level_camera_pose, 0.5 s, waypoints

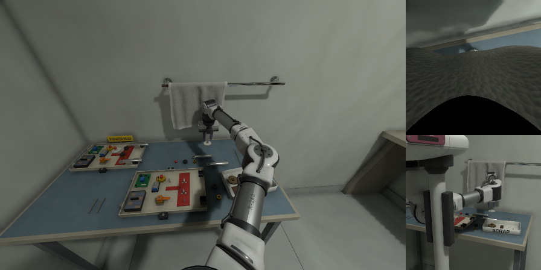R 29 477 674, -2 98 20, 99 0 11, 29. Base. Camera 520, 0 56 83, 100 0 0
R507619418498598520599500511029 B500500500

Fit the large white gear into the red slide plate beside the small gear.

R507627420
